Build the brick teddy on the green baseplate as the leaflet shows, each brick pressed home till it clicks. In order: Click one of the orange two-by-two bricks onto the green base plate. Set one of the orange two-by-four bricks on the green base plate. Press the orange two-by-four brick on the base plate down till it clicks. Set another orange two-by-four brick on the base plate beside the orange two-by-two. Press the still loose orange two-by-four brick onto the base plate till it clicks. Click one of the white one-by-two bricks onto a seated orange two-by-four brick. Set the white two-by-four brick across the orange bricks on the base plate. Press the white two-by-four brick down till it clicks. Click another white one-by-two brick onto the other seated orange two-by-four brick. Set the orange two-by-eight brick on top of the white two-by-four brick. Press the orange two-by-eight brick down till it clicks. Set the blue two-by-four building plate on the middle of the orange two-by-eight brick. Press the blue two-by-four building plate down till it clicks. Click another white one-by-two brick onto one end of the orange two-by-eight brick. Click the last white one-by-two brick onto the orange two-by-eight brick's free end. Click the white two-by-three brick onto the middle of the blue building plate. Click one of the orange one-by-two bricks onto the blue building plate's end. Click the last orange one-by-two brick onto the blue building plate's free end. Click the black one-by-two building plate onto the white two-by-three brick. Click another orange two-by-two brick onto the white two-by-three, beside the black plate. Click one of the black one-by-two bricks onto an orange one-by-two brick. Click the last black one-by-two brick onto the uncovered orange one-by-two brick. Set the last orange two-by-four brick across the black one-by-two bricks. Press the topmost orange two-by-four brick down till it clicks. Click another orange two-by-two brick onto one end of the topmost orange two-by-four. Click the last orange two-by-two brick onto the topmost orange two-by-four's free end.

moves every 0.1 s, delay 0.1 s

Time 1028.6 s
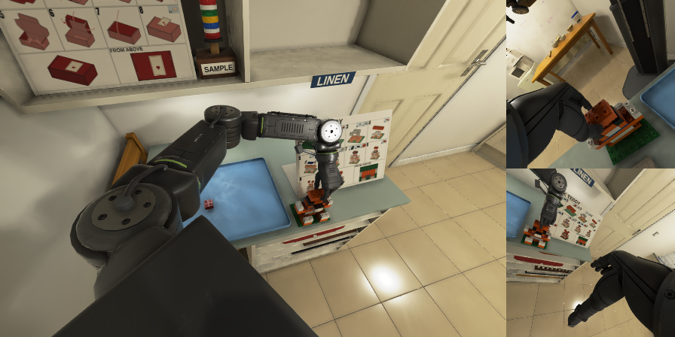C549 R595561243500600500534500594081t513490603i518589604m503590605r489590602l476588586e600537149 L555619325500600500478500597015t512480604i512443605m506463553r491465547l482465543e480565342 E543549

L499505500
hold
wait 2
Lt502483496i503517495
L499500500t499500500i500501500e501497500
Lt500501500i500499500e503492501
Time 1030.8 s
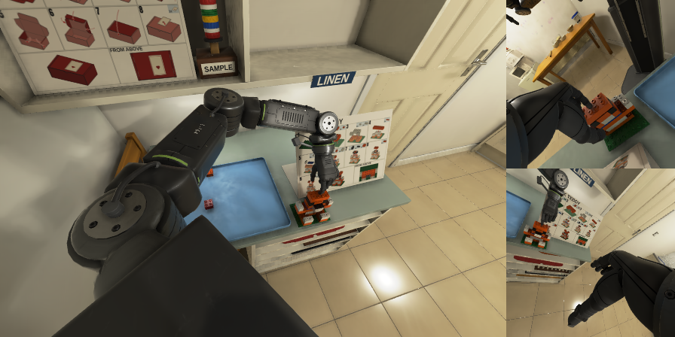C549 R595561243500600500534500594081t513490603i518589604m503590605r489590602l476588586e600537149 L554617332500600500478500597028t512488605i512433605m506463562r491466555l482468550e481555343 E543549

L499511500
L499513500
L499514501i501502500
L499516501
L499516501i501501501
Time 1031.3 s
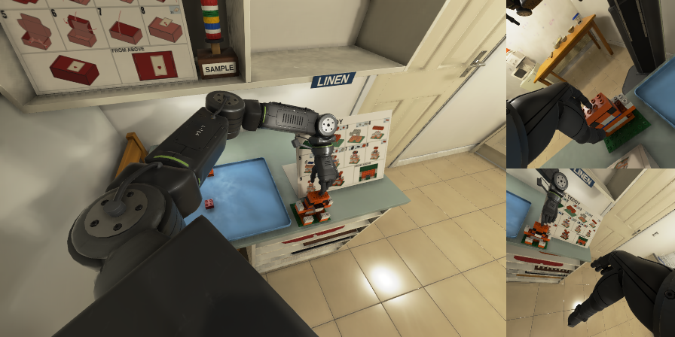C549 R595561243500600501534499594081t513490603i518589604m503590605r489590602l476588586e601537150 L554618333501600498478502597027t512488605i512434604m506463562r491466555l482467550e482557344 E543549

hold
Li501499502
L498515502i501498502
Li501497502
hold
L498512502i501497502
L498507503i501496502
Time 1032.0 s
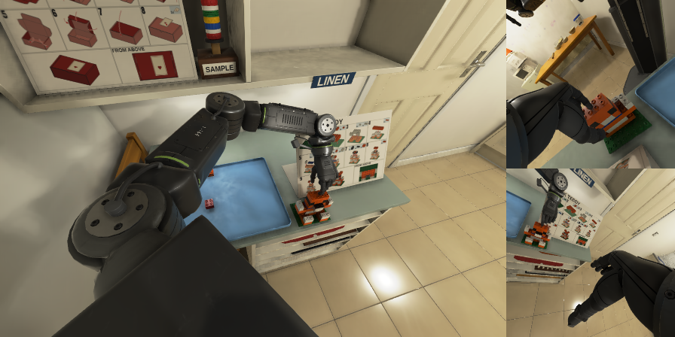C549 R595561243500600501534499594081t513490603i518589604m503590605r489590602l476588586e601537150 L554618333501600497478503597026t512488605i512435605m506463562r491466555l482467550e482558344 E543549

L498503503
L498499504
L498495502
L498490501
L495482500i500501500e498483502
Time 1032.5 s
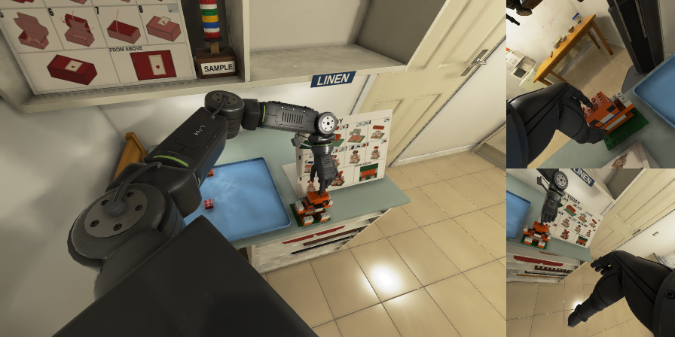C549 R595561243500600500534500594081t513490603i518589604m503590605r489590602l476588586e600536149 L553617333500600499478501597029t512488605i513431606m506463562r491466555l482467550e481557343 E543549

L490474502i499502499e493477502
L475474506501496500500e474474504
L454480512500487500500e448483506
L435492517500478500500e422490503
L423501521499471500500
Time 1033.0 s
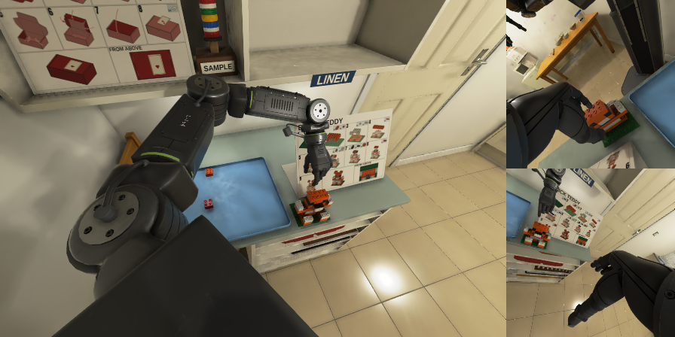C549 R595561243500600500534500594081t513490603i518589604m503590605r489590602l476588586e600537149 L544608336500600500470500595027t512488605i512433606m506463562r491466555l482467550e472549345 E543549

L419509521499467500500
L420515521499465500500
L422520521500463500500
L423522523500462501500
L424523526500462501500
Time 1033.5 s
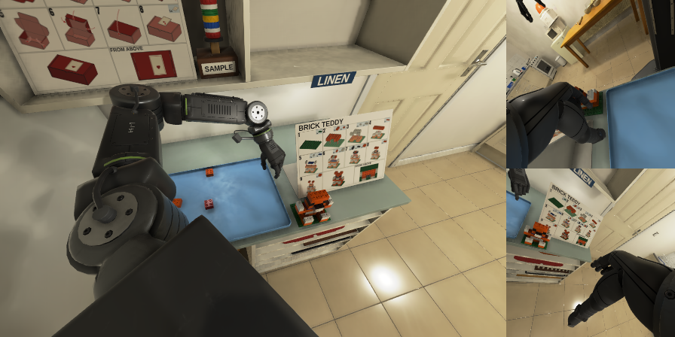C549 R595561243500600500534500594081t513490603i518589604m503590605r489590602l476588586e601537149 L512613345501600500429501570027t512488605i512433605m506463562r491466555l482467550e434551339 E543549

L425522530500462501500
L427522534500462500500
L428522536500462501500
L428521537500463501500
L428521538500465501500e476504469
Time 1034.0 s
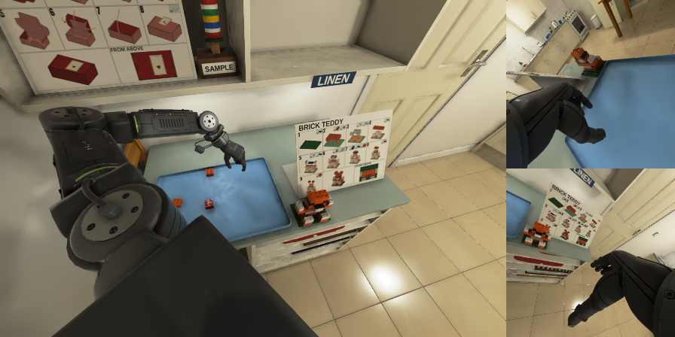C549 R595561243500600500534500594081t513490603i518589604m503590605r489590602l476588586e601537149 L481623359501600499402501521027t512488605i512433605m506463562r491466555l482467550e409554321 E543549

L430520537501469500500
L433521536501473500500
L444521530501480501500
L460522521
L478518513
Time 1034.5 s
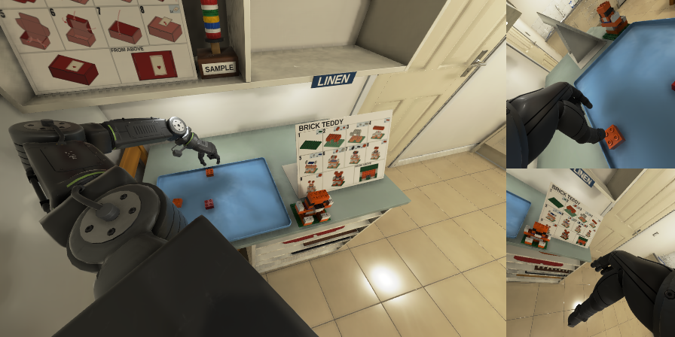C549 R595561243500600500534500594081t513490603i518589604m503590605r489590602l476588586e601537149 L453632373501600499402501481027t512488605i512433605m506463562r491466555l482467550e402556312 E543549

L491511506
hold
hold
hold
hold
hold
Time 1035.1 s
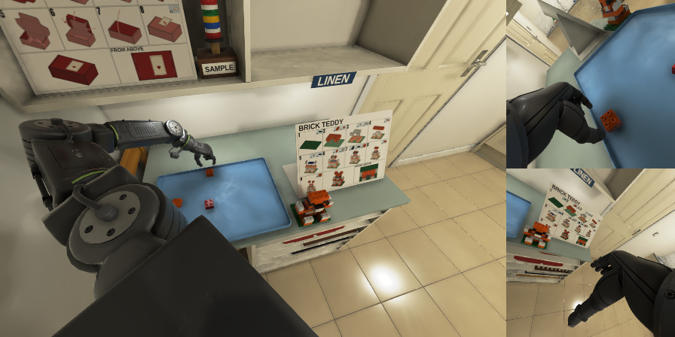C549 R595561243500600500534500594081t513490603i518589604m503590605r489590602l476588586e601537149 L450636376500600500402500479027t512488605i512433605m506463562r491466555l482467550e403556313 E543549

L501500499
L501500498
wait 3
L500501499
L500510499
L500520499
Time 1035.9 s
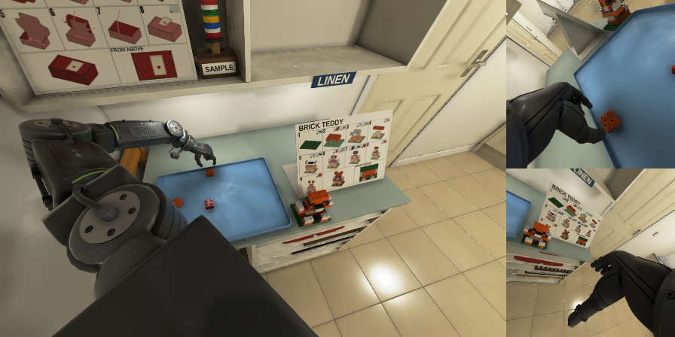C549 R595561243500600500534500594081t513490603i518589604m503590605r489590602l476588586e601537149 L450636375500600500402500479027t512488605i512433605m506463562r491466555l482467550e403556314 E543549

L500527499
L500527499
L499519499
hold
hold
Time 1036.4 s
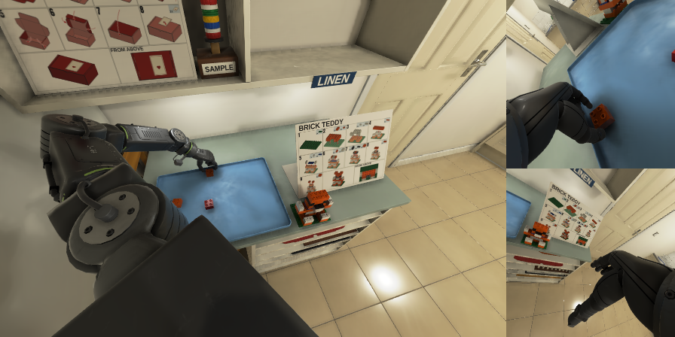C549 R595561243500600500534500594081t513490603i518589604m503590605r489590602l476588586e601537149 L450646375500600500402500479027t512488605i512433605m506463562r491466555l482467550e407557318 E543549

L500499499
hold
hold
Lt500495500i500505500
L500500499
Lt500495500i500506500
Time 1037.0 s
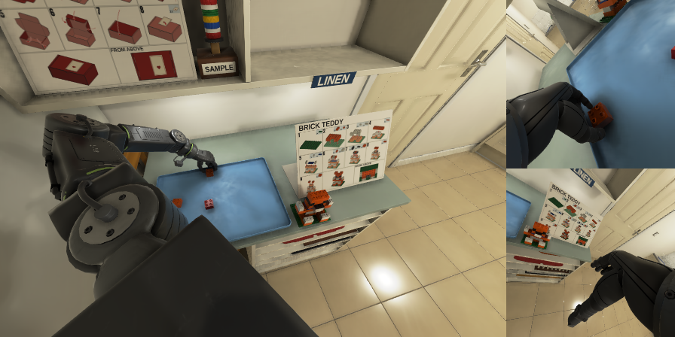C549 R595561243500600500534500594081t513490603i518589604m503590605r489590602l476588586e601537149 L450647375500600500402500479024t512486605i512436606m506463562r491466555l482467550e407557319 E543549

L500501499t500496500i500506500
Lt500496500i500506500
L500499499t500499500i500502500
L500490499t501489498i502512497m500500499r500500499l500500499
L500474499t502477493i504524492m500500497r500500497l501500498
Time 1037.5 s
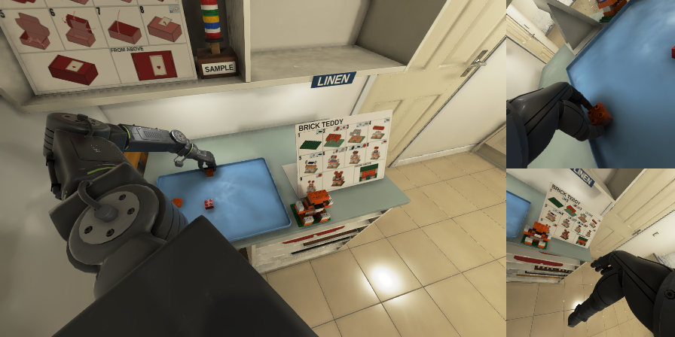C549 R595561243500600500534500594081t513490603i518589604m503590605r489590602l476588586e601537149 L450647375500600500402500479018t512482605i512441606m506463562r491466555l482467550e407557319 E543549

L500459499t503468488i505531486
L499451499m500500497l501500498
L499457499t504468487i505532485m500500497r500500498l501500498
L499473499t504468487r500500498
Lm500500497r500500498l500500498
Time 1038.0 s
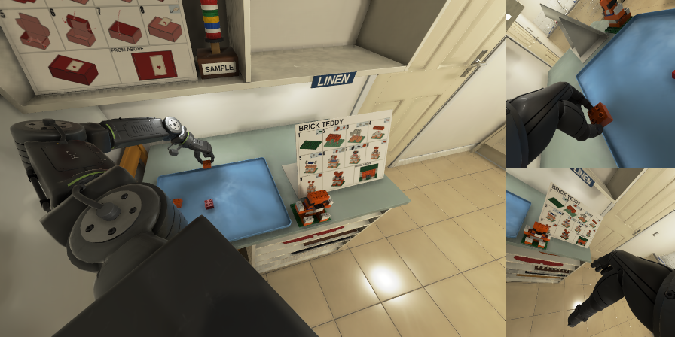C549 R595561243500600500534500594081t513490603i518589604m503590605r489590602l476588586e601537149 L450631376500600500402500479015t512480604i513443605m506463557r492466552l483467547e402556312 E543549

hold
L500499500i506531486m500500498r500500498l500500498
Lm500500498r500500498l500499498
B500499500
B502490500
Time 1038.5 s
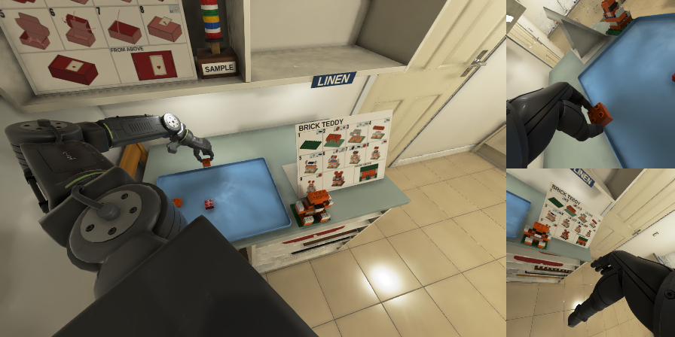C549 R595561243500600500534500594081t513490603i518589604m503590605r489590602l476588586e601537149 L450630376500600500402500479015t512480604i512443605m506463554r492466549l482467544e401555311 E543549

Lm500499499r500499499l500499499 B505476500
B507464500
B507463500
B505472500
Lr500499499l500499500
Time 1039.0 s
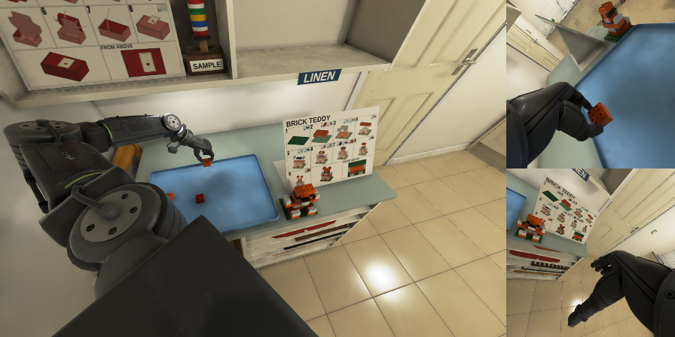C549 R595562243500600501534499594081t513490603i518589604m503590605r489590602l476588586e598538151 L450629376499600500402499479016t512480604i512443605m506462553r492465548l482466543e398555312 E543549

hold
hold
L497502501
L503498497500500500500
hold
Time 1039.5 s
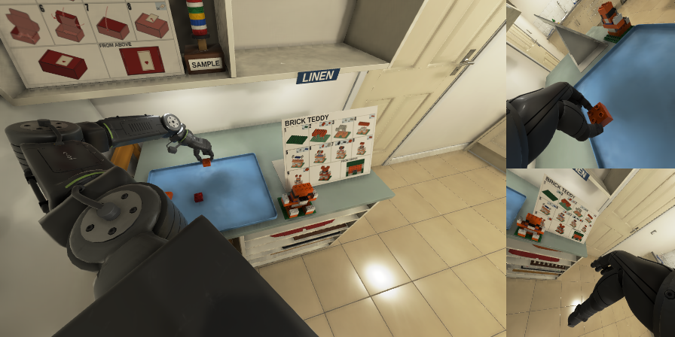C549 R596561243501600500534500594081t513490603i518589604m503590605r489590602l476588586e602537148 L450630375500600500402500479016t512480604i512443605m506462553r492465547l482465543e403555310 E543549

hold
hold
hold
hold
hold
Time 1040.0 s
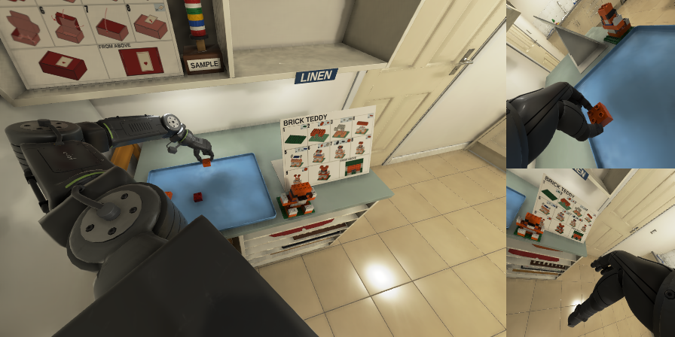C549 R595561243500600500534500594081t513490603i518589604m503590605r489590602l476588586e601537149 L450630375500600500402500479016t512480604i512443605m506462553r492465547l482465543e402556311 E543549

hold
L508494495
L517488490500501500500
L532483483500509500500
L544480477500518500500
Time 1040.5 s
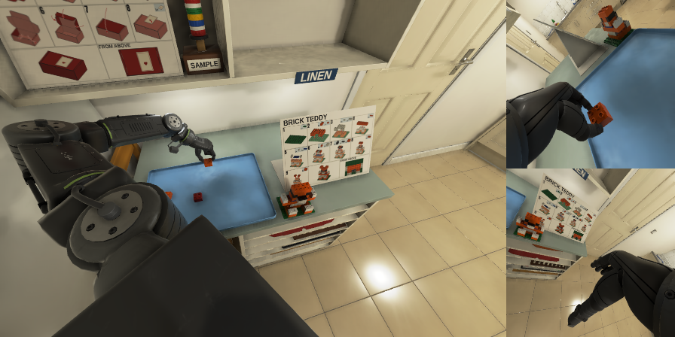C549 R595561243500600500534500594081t513490603i518589604m503590605r489590602l476588586e601537149 L453628374500600500402500480016t512480604i512443605m506462553r492465547l482465543e401555311 E543549

L554478472500527500500
L559476470500531500500
L561476469500534500500
L561476468500536499500
L561476468500538499500
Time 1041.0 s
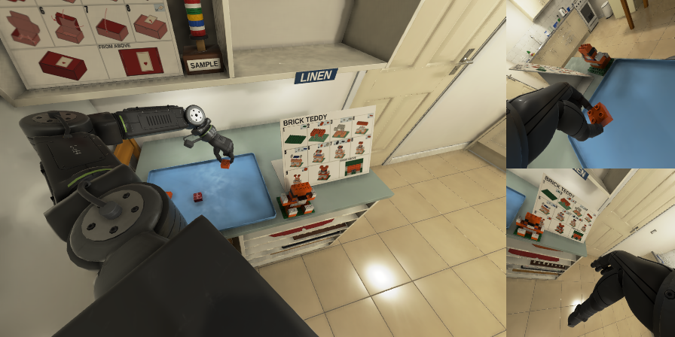C549 R595561243500600500534500594081t513490603i518589604m503590605r489590602l476588586e601537149 L476619363499600500402499519016t512480604i512443605m506462553r492465547l482465543e405554316 E543549

L561476468499539499500
L561476469499539500500
L561478468499538500500e551493539
Re500500500 L562480468500538500500e558491536
L562483467500537499500e565490534
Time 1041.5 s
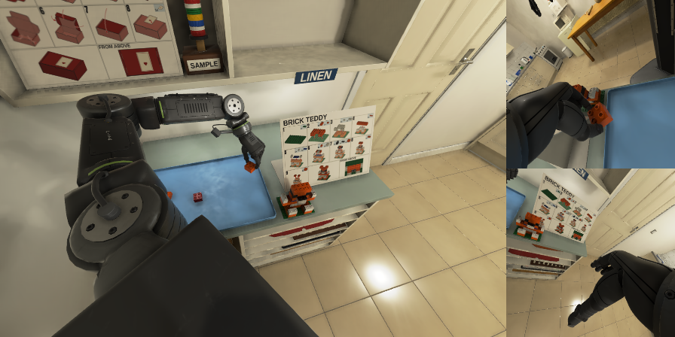C549 R595561243500600500534500594081t513490603i518589604m503590605r489590602l476588586e601537149 L502609350499600500427500569016t512480604i512443605m506462553r492465547l482465543e421553331 E543549

L563488467500535499500e570492530
L562491467500533499500e572493524
L560496469500529500500e573496518
L554500471500524500500e567493511
L539507479500515499500e552496506
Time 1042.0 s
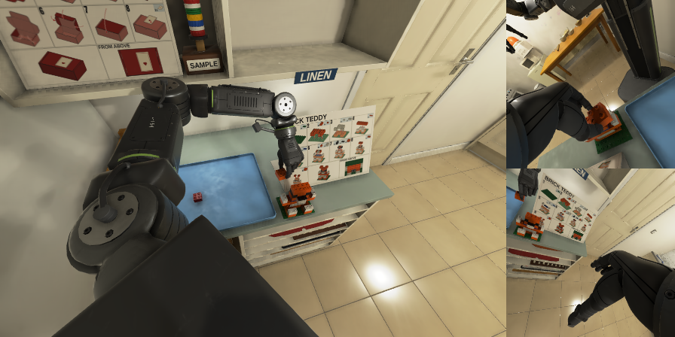C549 R595561243500600500534500594081t513490603i518589604m503590605r489590602l476588586e600537149 L528605336499600500469500595016t512480604i512443605m506462553r492465547l482465543e449549344 E543549

L523512487500508499500e531498502
L509511494500502499500
hold
hold
hold
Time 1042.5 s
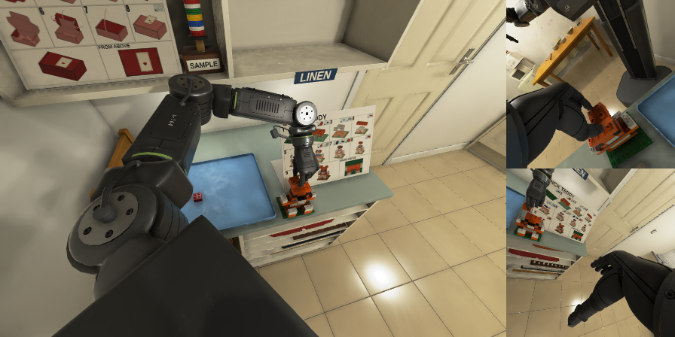C549 R595561243500600500534500594081t513490603i518589604m503590605r489590602l476588586e600537149 L536609332500600500478500598016t512480604i512443605m506462553r492465547l482465543e463548345 E543549

hold
hold
hold
L498499500
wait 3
L499506499500500501500
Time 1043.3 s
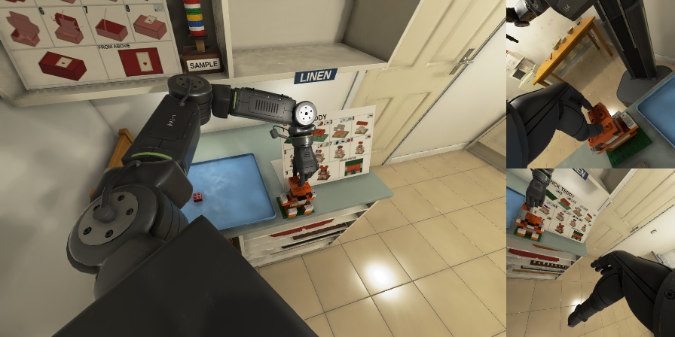C549 R595561243500600500534500594081t513490603i518589604m503590605r489590602l476588586e600537149 L536609332500600500478500598016t512480604i512443605m506462553r492465547l482465543e463548345 E543549

L500512499500501502500
L500516499
L500515500
L499512500
L499509499
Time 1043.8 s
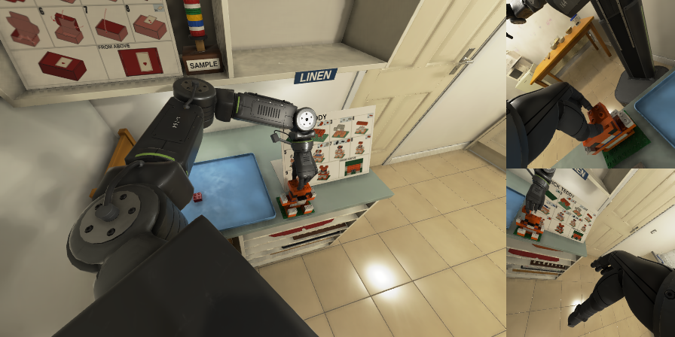C549 R595561243500600500534500594081t513490603i518589604m503590605r489590602l476588586e600537149 L536614332498600500479500598016t512480604i512443605m506462553r492465547l482465543e464550345 E543549

L499505499
hold
hold
L499502499
L499504500
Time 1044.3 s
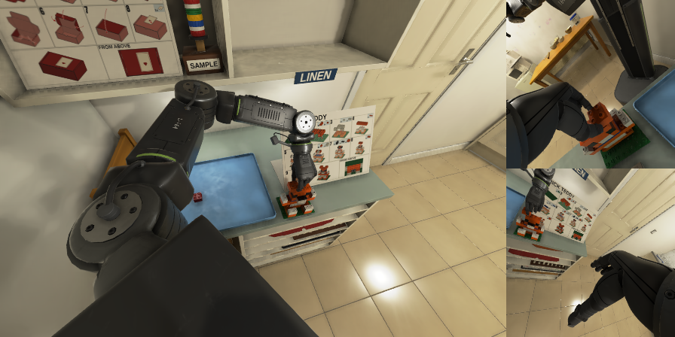C549 R595561243500600500534500594081t513490603i518589604m503590605r489590602l476588586e600537149 L536615332498600500479500598016t513480604i512443605m506462553r492465547l482465543e465552345 E543549

L499506499
L499507499
hold
L499505500
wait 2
L499504500t502475492i504524491
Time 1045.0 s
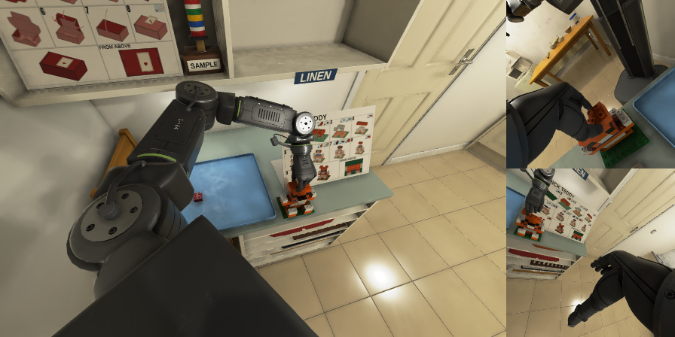C549 R595561243500600500534500594081t513490603i518589604m503590605r489590602l476588586e601537149 L536616333498600500479500598016t513481604i512443605m506462553r492465547l482465543e465552346 E543549

L499502500t500491498i501509498
L499499500t500501500i500499500
L499498500t500501500i500499500
L499497500t500501500i500499500
L499494499t500502500i500499500
L498488499t500506500i500495500m500500501r500500501l500501501
L495481499t500507500i500492500m500501505r500502503l500500502
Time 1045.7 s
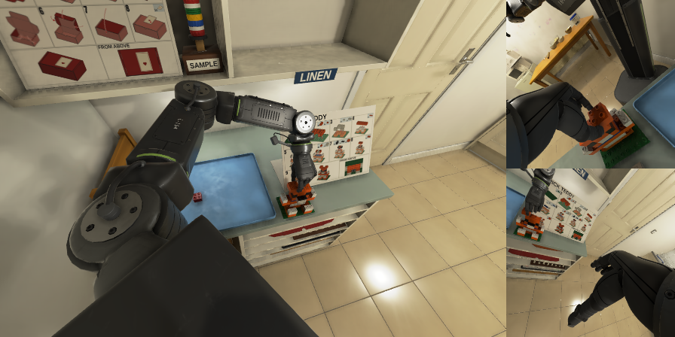C549 R595561243500600500534500594081t513490603i518589604m503590605r489590602l476588586e600537149 L536615332498600500479500598021t512484604i512439605m506462553r492465547l482465543e465552345 E543549

L489476500500499500500t500504500i500495500m500502506r500501505l500501503
L474478501500496500500m500501506r500501503
L457483502499493500500m499500504r500500502l501502504
L444491503499489500500t500499500m499499503r500500502
L438498504500485500500l501501503
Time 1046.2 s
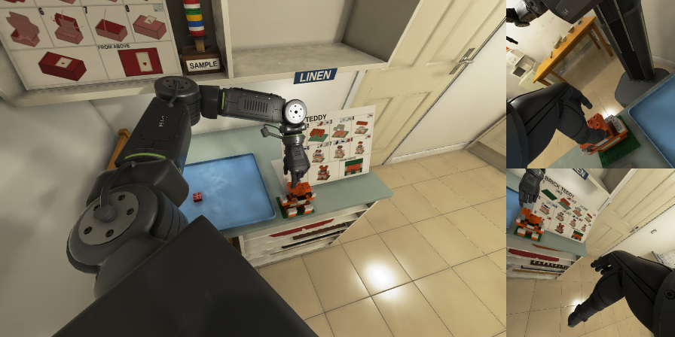C549 R595561243500600500534500594081t513490603i518589604m503590605r489590602l476588586e600537149 L527607333499600500474500597028t512489604i512433605m505464561r492466552l482467548e455549345 E543549

L436503504500481500500m500500501r500500502
L437507503500479500500r500500502l500500501
L438509503499478500500
L438512503499478500500
L439513503500477500500
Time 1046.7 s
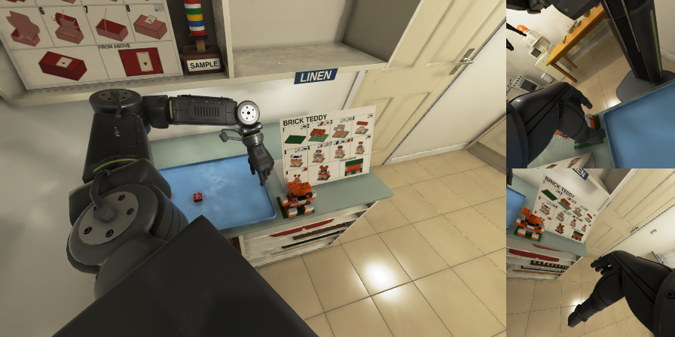C549 R595561243500600500534500594081t513490603i518589604m503590605r489590602l476588586e601537149 L501609335500600499448500585027t512488604i512433605m505463562r492466555l482467550e426552335 E543549

L439515503500476501500
L440515502500475501500
L440515503500475501500
L440515503500475500500
L439515503500476500500
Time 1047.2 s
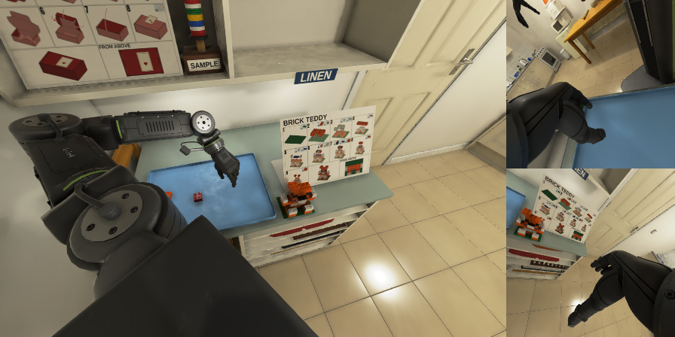C549 R595561243500600500534500594081t513490603i518589604m503590605r489590602l476588586e601537149 L476615336500600499421500562027t512488604i512433605m505463562r492466555l482467550e403554314 E543549

L439515503501476500500
L439515503501476501500
L440515503501476501500
L440516502500477501500
L440515503500478500500
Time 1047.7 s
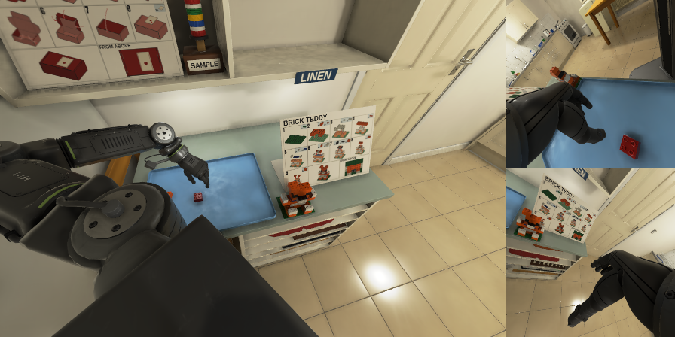C549 R595561243500600500534500594081t513490603i518589604m503590605r489590602l476588586e601537149 L450622338500600500405500531027t512488604i512433605m505463562r492466555l482467550e392553292 E543549

L440515503500479500500
L440515504501480500500
L440516503501481501500
L441516503500486501500
L445517503500491501500
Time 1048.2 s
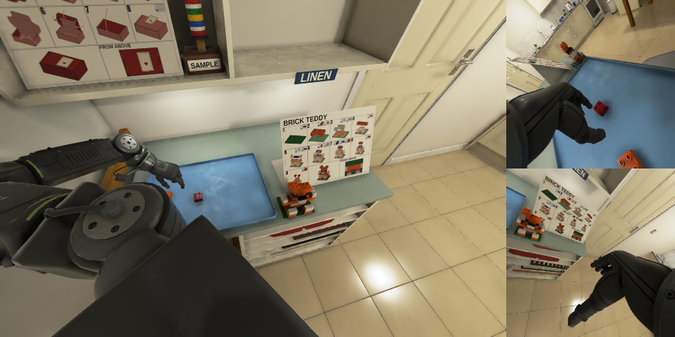C549 R595561243500600500534500594081t513490603i518589604m503590605r489590602l476588586e601537149 L425629340501600500400501501027t512488604i512433605m505463562r492466555l482467550e389554278 E543549

L459518502500495501500
L474519502
L489514501
hold
L500502500
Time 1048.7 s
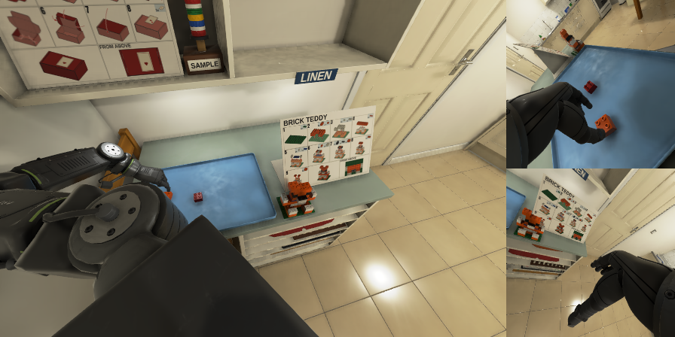C549 R595561243500600500534500594081t513490603i518589604m503590605r489590602l476588586e601537149 L411636340500600500400500495027t512488604i512433605m505463562r492466555l482467550e389558277 E543549

hold
hold
L500505499
L501516499
L501525499
L501529500
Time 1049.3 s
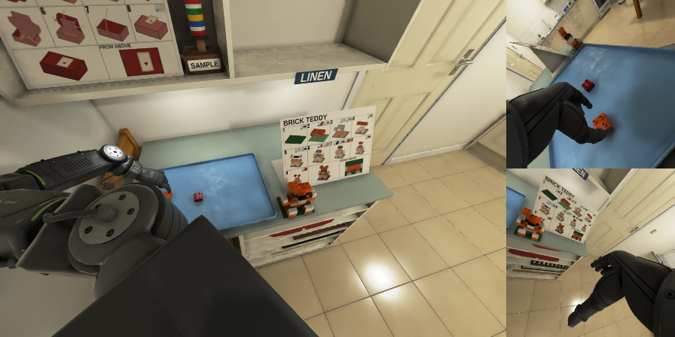C549 R595561243500600500534500594081t513490603i518589604m503590605r489590602l476588586e601537149 L411639340500600500400500495027t512488604i512433605m505463562r492466555l482467550e389559278 E543549

L500524500
hold
hold
hold
hold
L500500499t500495500i500505500
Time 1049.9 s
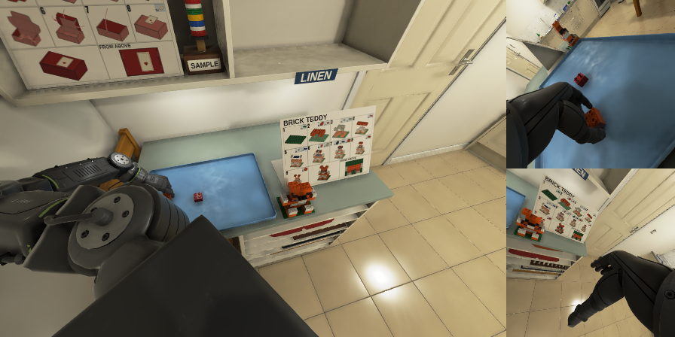C549 R595561243500600500534500594081t513490603i518589604m503590605r489590602l476588586e601537149 L411647340500600500400500495027t512488604i512433605m505463562r492466555l482467550e390564280 E543549

L500501500
Lt500495500i500506500
L500501500t500496500i500506500
Lt500496500i500506500
Lt500496500
